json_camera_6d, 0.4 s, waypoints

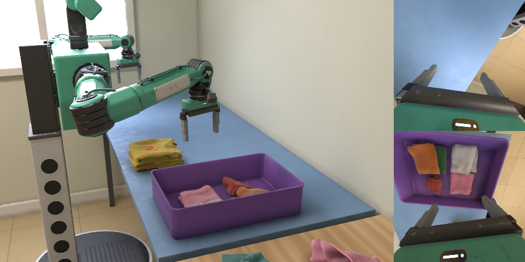R 14 7 1364, 4 94 35, -83 23 -51, 110. L -372 -284 2279, 1 94 35, -84 20 -51, 110. Base. Camera 740, -2 -94 -34
{"right": {"position": [0.014, 0.007, 1.364], "rotation": [0.560, 0.271, -0.783, -0.828, 0.228, -0.513], "gripper": 0.110}, "left": {"position": [-0.372, -0.284, 2.279], "rotation": [0.547, 0.288, -0.786, -0.837, 0.196, -0.511], "gripper": 0.110}, "base": [0.000, 0.000, 0.000]}

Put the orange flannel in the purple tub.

{"right": {"position": [-0.027, -0.011, 1.376], "rotation": [0.614, 0.263, -0.744, -0.789, 0.225, -0.572], "gripper": 0.110}, "left": {"position": [-0.372, -0.284, 2.280], "rotation": [0.547, 0.287, -0.787, -0.837, 0.196, -0.511], "gripper": 0.110}, "base": [0.000, 0.000, 0.000]}
